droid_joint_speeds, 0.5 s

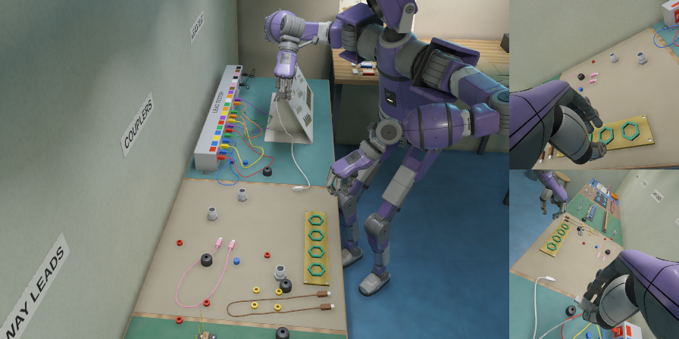R joints 103 62 -57 133 81 -78 30, 419 -133 275, 1 0 -100, 77 64 1, 8, tips 15 34 125, 25 57 126, 5 57 126, -10 43 56. L joints 136 70 -122 119 64 -43 41, 503 241 153, 2 -1 -100, -94 33 -3, 20, tips 15 -29 124, 24 -65 125, 6 -65 126, -10 -40 66. Torso joints 427. Base. Camera 1250 912 966, -44 -66 -60, -83 56 -1

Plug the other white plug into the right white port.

[-0.06, -0.13, -0.15, -0.01, -0.63, -0.39, 0.95, 1.00, 0.000, 0.000, 0.000, 0.000, 0.000, 0.000, 0.000, 0.000, 0.000, 0.000, 0.000, 0.000, 0.00, 0.00, 0.00, 0.00, 0.00, 0.00, 0.00, 0.78, 0.000, 0.000, 0.000, 0.000, 0.000, 0.000, 0.000, 0.000, 0.000, 0.000, 0.000, 0.000, 0.000, 0.000, 0.000, 0.000]
